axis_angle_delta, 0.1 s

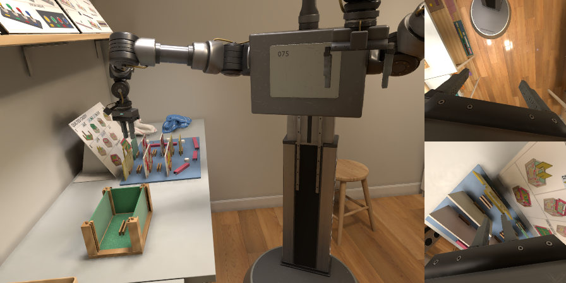R 150 -735 170, 0 0 -100, 3 -100 0, 26. L 356 150 439, 0 0 -100, 0 100 0, 110. Base. Camera 1134 149 576, -84 -41 -34, -41 91 -8

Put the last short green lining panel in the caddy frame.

right position: -4.5 -3.3 0.4; rotation: 0.00 0.00 1.00 10.2
left position: 0.0 0.1 0.0
base: 0.0 0.0 0.0
